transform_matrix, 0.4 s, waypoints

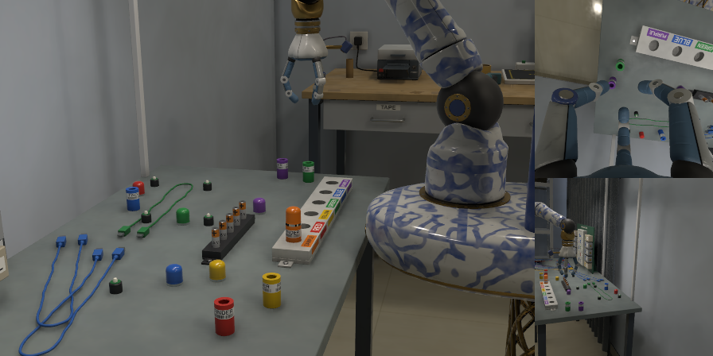R 427 -345 212, -1 0 -100, 30 95 0, 47, tips 0 -32 147, 27 16 147, -27 15 147. Base. Camera 61 1266 489, 27 -92 -28, -96 -28 -2
matrix: -0.953 0.303 -0.012 0.427 0.303 0.953 0.002 -0.345 0.012 -0.002 -1.000 0.212; gripper: 0.047; thumb: 0.000 -0.032 0.147; index: 0.027 0.016 0.147; middle: -0.027 0.015 0.147
base: 0.000 0.000 0.000

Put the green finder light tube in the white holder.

matrix: -0.941 0.338 -0.009 0.430 0.338 0.941 -0.003 -0.355 0.007 -0.005 -1.000 0.076; thumb: 0.000 -0.032 0.146; middle: -0.027 0.016 0.147
